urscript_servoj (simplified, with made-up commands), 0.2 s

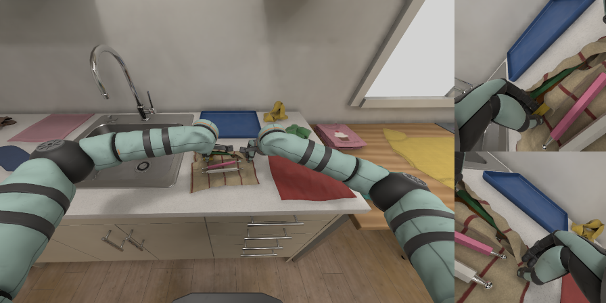R joints 69 44 -56 98 69 -86 94, 583 -87 924, 0 17 -98, 100 0 0, 10, tips 13 28 105, 18 51 106, 4 50 106. L joints 86 41 -74 96 81 -103 117, 572 81 939, -1 5 -100, -98 -19 0, 8, tips 13 -29 105, 18 -49 106, 3 -50 106. Torso joints 233. Base. Head 0 35. Camera 154 0 1362, 73 0 -68, 0 -100 0
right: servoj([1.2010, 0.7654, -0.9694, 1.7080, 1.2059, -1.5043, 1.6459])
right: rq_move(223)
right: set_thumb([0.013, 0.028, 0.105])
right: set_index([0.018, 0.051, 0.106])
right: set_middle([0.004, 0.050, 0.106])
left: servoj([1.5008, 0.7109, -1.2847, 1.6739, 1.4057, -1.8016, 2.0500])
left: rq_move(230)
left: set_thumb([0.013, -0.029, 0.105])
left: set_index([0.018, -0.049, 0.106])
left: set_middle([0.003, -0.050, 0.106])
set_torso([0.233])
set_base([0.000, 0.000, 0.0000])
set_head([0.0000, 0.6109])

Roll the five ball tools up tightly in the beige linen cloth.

right: servoj([1.1986, 0.7645, -0.9706, 1.7057, 1.2047, -1.5019, 1.6443])
right: rq_move(218)
right: set_middle([0.003, 0.053, 0.107])
left: servoj([1.5008, 0.7098, -1.2853, 1.6729, 1.4053, -1.8022, 2.0504])
left: rq_move(255)
left: set_thumb([0.013, -0.040, 0.102])
left: set_index([0.017, -0.044, 0.104])
left: set_middle([0.003, -0.046, 0.104])
set_base([0.000, 0.000, 0.0003])
